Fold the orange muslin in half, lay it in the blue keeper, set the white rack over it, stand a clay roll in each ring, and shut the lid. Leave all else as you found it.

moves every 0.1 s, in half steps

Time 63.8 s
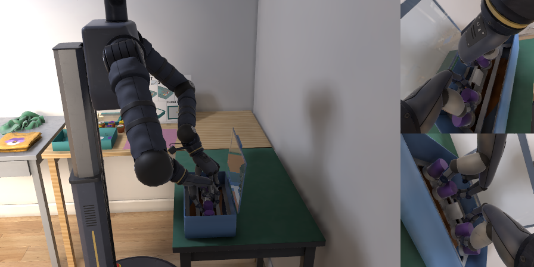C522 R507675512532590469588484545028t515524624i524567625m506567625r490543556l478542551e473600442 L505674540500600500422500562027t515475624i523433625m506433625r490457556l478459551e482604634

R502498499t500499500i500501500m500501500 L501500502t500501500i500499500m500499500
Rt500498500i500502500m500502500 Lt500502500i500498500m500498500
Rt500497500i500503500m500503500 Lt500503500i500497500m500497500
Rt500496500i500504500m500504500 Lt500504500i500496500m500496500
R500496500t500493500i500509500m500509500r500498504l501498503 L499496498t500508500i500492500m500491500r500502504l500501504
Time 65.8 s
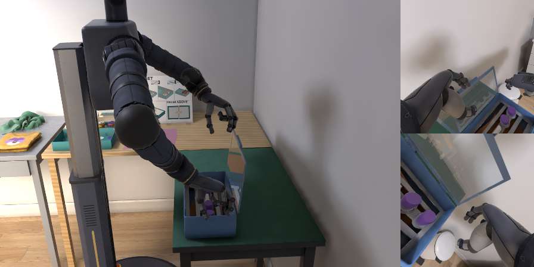C522 R514658475518595476597487520048t515515625i524578625m506578625r490541566l478539559e469563421 L520611534507590458406521528048t515485624i524422625m507422625r490460566l478461560e490591641

R552484404526506518500 L553474493490486499500
R554476408524504519500 L552490494492488498500
R550474414524502519500 L550502495492490498500
R540480436520500516500 L539516496495492498500
R528488459513500511500 L526524497496494497500
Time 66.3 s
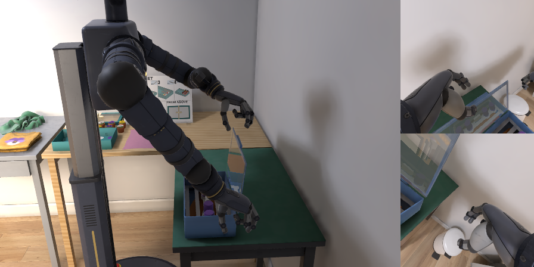C522 R527653453502600497599499515048t515515625i524578625m506578625r490541566l478539559e464542419 L533608532513587452404523517048t515485624i524422625m507422625r490460566l478461560e491592638

R514494480 L511518499
R503498494503500501500
R498500501
hold
hold
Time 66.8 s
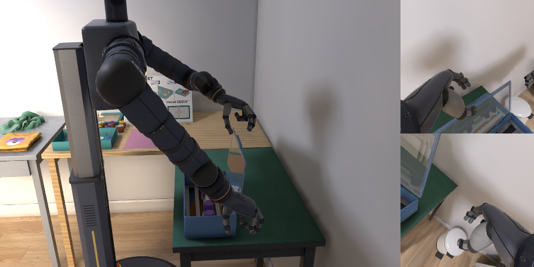C522 R528653450500600500599500515048t515515625i524578625m506578625r490541566l478539559e464541419 L535611532514586452404524515048t515485624i524422625m507422625r490460566l478461560e490593637

hold
L498518501t500495500i500504500m500505500e497504502
L497536502e490512503
L496546500t500495500m500505500e485518502
L490544499t500496500i500504500m500504500
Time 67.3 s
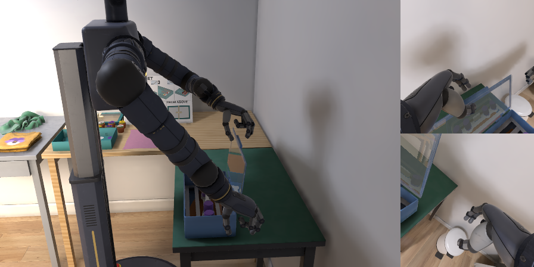C522 R528653450500600500599500515048t515515625i524578625m506578625r490541566l478539559e464541419 L534618532514586452404524515038t515480624i524426625m507427625r490460566l478461560e488595638

L474528499500500491500t500499500i500500501m500501500
L452512497501500481500t500494499i500502500m500503499r500500499l501500499
L426510496501500474500t500499500i500500501m500501500r501500500l501500500
L409516494503500469500t500493499i500504499m500504499r500500499l500500499e446550498
L402526493502498467500t501489498i499507499m500506499r500500497l500500497e439552498
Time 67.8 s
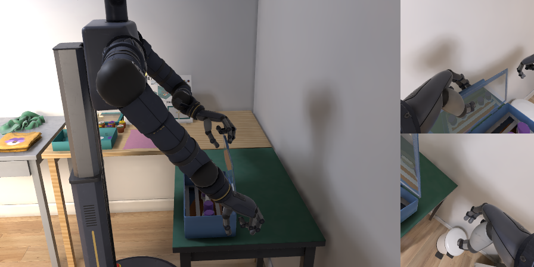C522 R528653450500600500599500515048t515515625i524578625m506578625r490541566l478539559e464541419 L517623531532582453411544516029t515474624i524429625m507431624r490460565l479461559e478606638

L405534494502500467500t500502501i500501500m500499501r500500501l500500501e433550494
L411546493502500467500e426548496
L418556493502500467500m500496501r500500502l500500502e428542495
L424568495502500467500t500503500e436534492
L431576495502500467500e446528489
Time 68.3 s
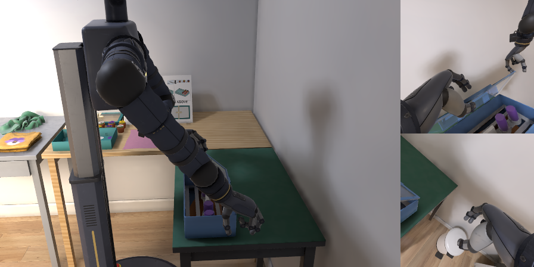C522 R528653450500600500599500515048t515515625i524578625m506578625r490541566l478539559e464541419 L496637530556569454429568516033t515477625i524429626m507429625r490460566l478461560e459618637

L440582495502500467500e455524482
L447586495502500467500e462522473
L457586497502500467500e470520464
L466584496503500469500e477518455
L478570498502500476500
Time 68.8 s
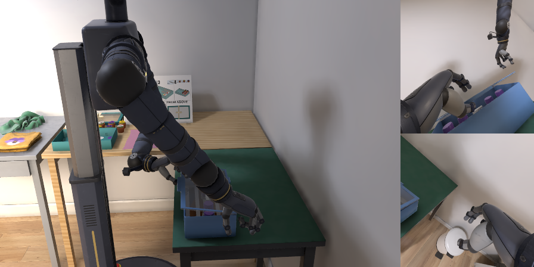C522 R528653450500600500599500515048t515515625i524578625m506578625r490541566l478539559e464541419 L484659529574550455452586517034t515478624i524429626m507429625r490460566l478461560e450624629

L488552500502502483500
L496536500501500490500
L497526499501500493500
L498514501
hold
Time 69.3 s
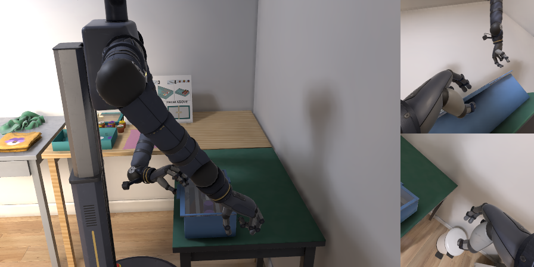C522 R528653450500600500599500515048t515515625i524578625m506578625r490541566l478539559e464541419 L483666529578544455459590518033t515478624i524429626m507429625r490460566l478461560e447625622

hold
L500500500
L497500502t500504500i500496500m500496500
L478500517t500512500i500488500m500487500
L456500536t500513500i500487500m500487500
L448492554t500509500
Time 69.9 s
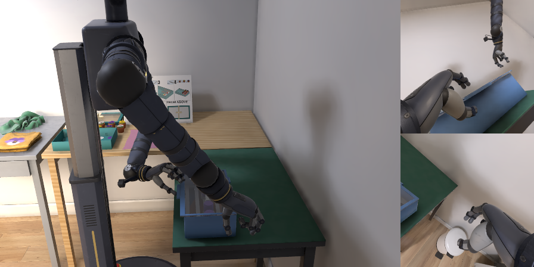C522 R528653450500600500599500515048t515515625i524578625m506578625r490541566l478539559e464541419 L477666534577545455459589518057t515489624i524417626m507417625r490460566l478461560e445625626

L452480570i500497500
L468466582e497476580
L489456587e507468586
L498458574e506466577
L499468556e502472556
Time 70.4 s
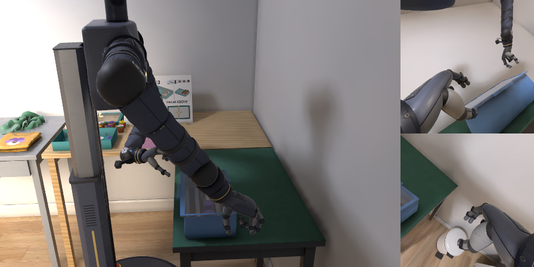C522 R528653451500600500599500515048t515515625i524578625m506578625r490541566l478539559e464541419 L471657554577545455459589518060t515491624i524416626m507416625r490460566l478461560e444619646

L499482531e501484530
hold
hold
hold
hold
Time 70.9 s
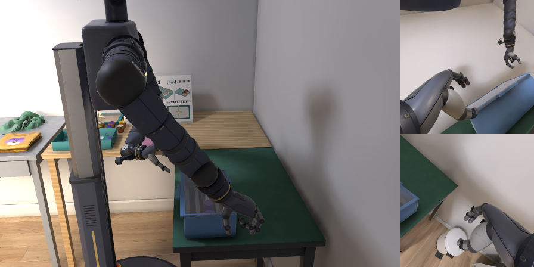C522 R528653450500600500599500515048t515515625i524578625m506578625r490541566l478539559e464541419 L471655557578544455459589518060t515491624i524416626m507416625r490460566l478461560e444617650

hold
hold
hold
hold
hold
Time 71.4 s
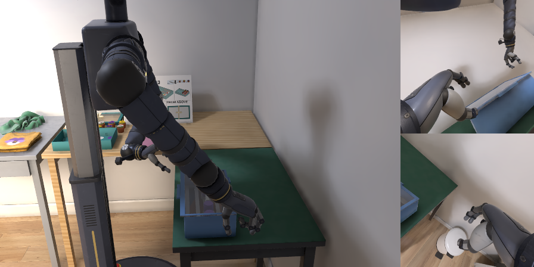C522 R528653450500600500599500515048t515515625i524578625m506578625r490541566l478539559e464541419 L471655557578544455459590518060t515491624i524416626m507416625r490460566l478461560e444617650

hold
hold
hold
hold
hold
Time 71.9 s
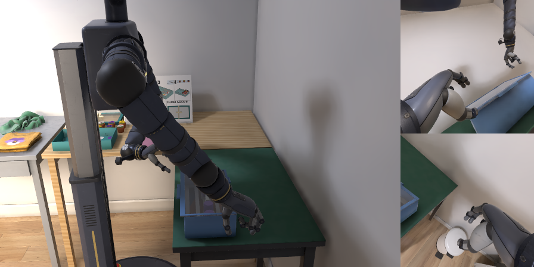C522 R528653450500600500599500515048t515515625i524578625m506578625r490541566l478539559e464541419 L471655557578544455459590518060t515491624i524416626m507416625r490460566l478461560e444617650

done
